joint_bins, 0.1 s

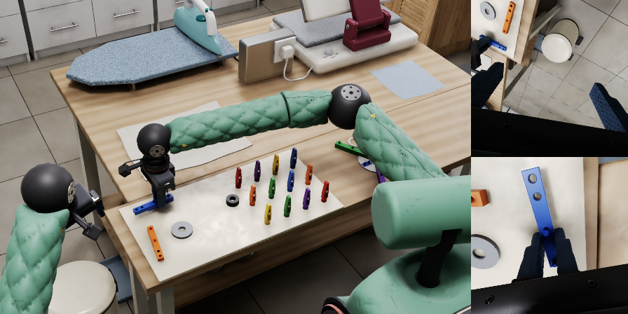R joints 102 -3 -99 79 -77 83 -19, 724 315 37, 0 -1 -100, 99 16 0, 15. L joints 128 99 -84 125 -71 104 -132, 455 567 295, 37 -16 -91, -23 94 -26, 110. Torso joints 453. Base. Camera -440 630 1214, 69 -32 -65, -40 -92 3

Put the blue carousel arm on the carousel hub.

133 133 130 133 132 130 152 0 128 128 128 128 128 128 128 255 128 128 128 128
